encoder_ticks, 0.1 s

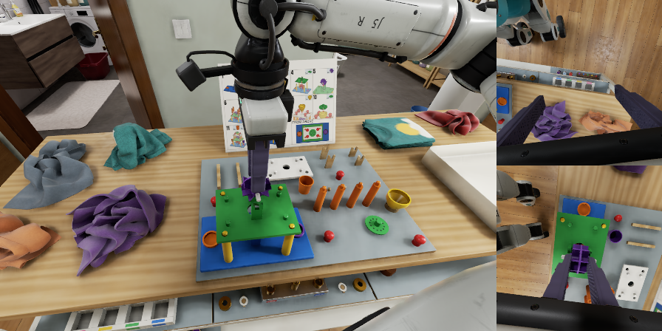R joints 107 42 -87 113 -73 98 -1, 394 -161 231, 0 -1 -100, 96 -29 1, 29. L joints 141 67 -103 110 -58 115 -131, 330 329 355, 0 0 -100, 0 100 0, 128. Torso joints 386. Base. Head -24 43. Camera 146 -34 520, 67 -30 -68, -41 -91 0
3261,2530,1058,3329,1213,3169,2034,29,3658,2809,880,3304,1392,3357,554,128,386,0,0,2048,1773,2537

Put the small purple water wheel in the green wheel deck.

3251,2533,1051,3337,1201,3156,2041,0,3657,2810,880,3306,1391,3356,553,128,387,0,0,2048,1771,2537
